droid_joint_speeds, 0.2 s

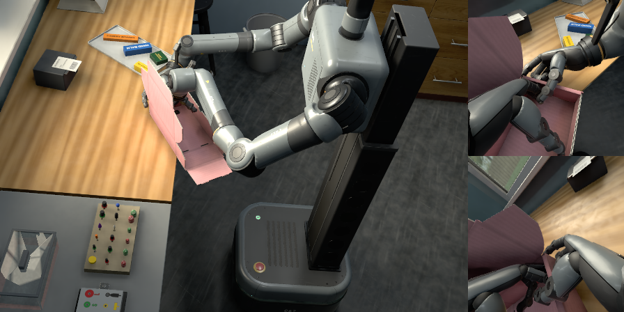R joints 11 36 -14 85 100 -53 25, 566 -160 817, -16 96 -22, 93 8 -35, 45, tips 12 5 123, 28 91 125, 6 43 74, -13 40 67. L joints 45 12 -61 85 41 -71 63, 499 -149 804, -43 -22 -88, -89 27 37, 94, tips 17 9 123, 28 -100 125, 6 -104 125, -12 -32 89. Torso joints 657. Base. Camera 446 1205 2095, -8 -67 -74, -99 -1 11

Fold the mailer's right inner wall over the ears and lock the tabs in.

[0.05, 0.04, -0.01, 0.03, -0.04, 0.00, 0.11, 0.51, 0.007, -0.004, -0.001, 0.000, 0.000, 0.000, 0.000, 0.000, 0.000, 0.000, 0.000, 0.000, -0.01, 0.03, 0.01, 0.08, -0.07, 0.03, 0.02, 0.00, 0.000, 0.000, 0.000, 0.000, 0.009, 0.003, 0.000, -0.034, -0.010, 0.000, 0.000, 0.000, 0.000, 0.000, 0.000, 0.00]
